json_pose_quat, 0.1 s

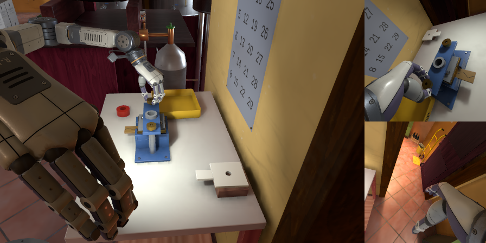R 624 -35 399, 0 0 -100, 100 0 0, 96, tips 15 -12 123, 21 106 124, 4 106 125, -13 107 122, -28 104 102. L 369 577 128, -1 0 -100, -99 15 1, 22, tips 15 -28 124, 24 -65 125, 6 -66 125, -10 -42 56, -22 -42 51. Base. Camera 785 -161 598, -30 77 -56, 92 38 3
{"right": {"position": [0.624, -0.035, 0.399], "rotation": [0.000, -0.707, -0.707, 0.000], "gripper": 0.096, "thumb": [0.015, -0.012, 0.123], "index": [0.021, 0.106, 0.124], "middle": [0.004, 0.106, 0.125], "ring": [-0.013, 0.107, 0.122], "little": [-0.028, 0.104, 0.102]}, "left": {"position": [0.369, 0.577, 0.128], "rotation": [0.002, 0.653, -0.757, -0.004], "gripper": 0.022, "thumb": [0.015, -0.028, 0.124], "index": [0.024, -0.065, 0.125], "middle": [0.006, -0.066, 0.125], "ring": [-0.010, -0.042, 0.056], "little": [-0.022, -0.042, 0.051]}, "base": [0.000, 0.000, 0.000]}

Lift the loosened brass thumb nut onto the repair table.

{"left": {"rotation": [-0.001, 0.791, -0.612, -0.003], "gripper": 0.007, "thumb": [0.017, -0.052, 0.116], "index": [0.022, -0.054, 0.121], "middle": [0.005, -0.054, 0.120], "ring": [-0.011, -0.043, 0.056], "little": [-0.021, -0.042, 0.051]}}
